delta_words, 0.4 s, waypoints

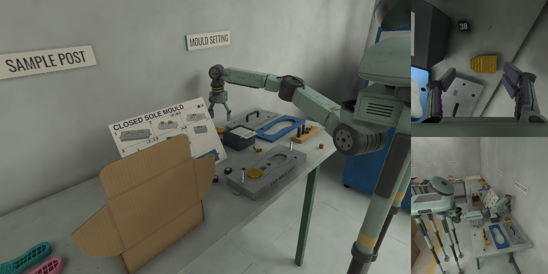R 41 435 1105, 0 100 -1, -86 1 51, 94. Base. Camera 531, -4 44 90, 100 9 0

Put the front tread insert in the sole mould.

R left 7 down 34 away 13 tipaway 1 ccw 1 B500500500
